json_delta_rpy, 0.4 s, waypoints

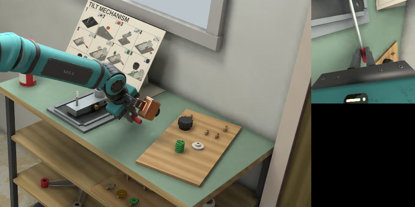R 603 -119 40, 55 -7 -83, 82 -12 56, 15. Camera -688 -955 962, 75 44 -49, 55 -83 10

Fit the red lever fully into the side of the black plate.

{"arm": {"position": {"x": 1.7, "y": 11.1, "z": 1.1}, "rotation": {"roll": 1.4, "pitch": 0.0, "yaw": 0.4}, "grip": 0.00}}
